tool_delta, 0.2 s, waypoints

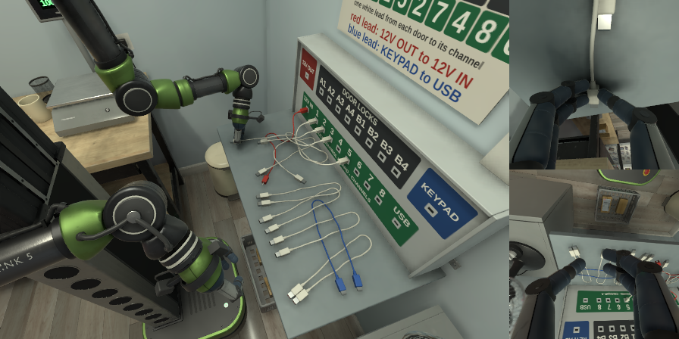R -68 491 153, 32 93 18, -50 0 87, 23, tips 0 -21 146, 12 20 147, -12 20 147. L -96 638 692, -17 98 5, -9 4 -100, 10, tips 0 13 145, 12 -15 146, -12 -13 147. Base. Camera 657, -4 76 64, 100 5 0

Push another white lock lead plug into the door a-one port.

R500500500500500500501t500500500i500500500m500500500 L497500474506508499490t500486494i500511496m500514494 B500500500
